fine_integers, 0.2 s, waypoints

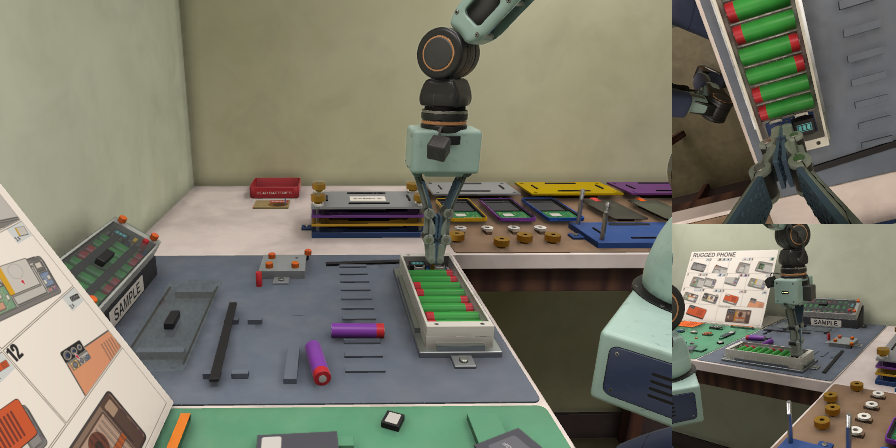R 361 46 873, 1 1 -100, 75 66 1, 0. Base. Camera -9 705 1146, 62 -72 -30, -76 -65 0
36100,4554,87263,12950,28581,125,0,0,0,0

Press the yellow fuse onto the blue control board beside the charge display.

36000,4560,86563,12965,28624,49,1,1,6,0
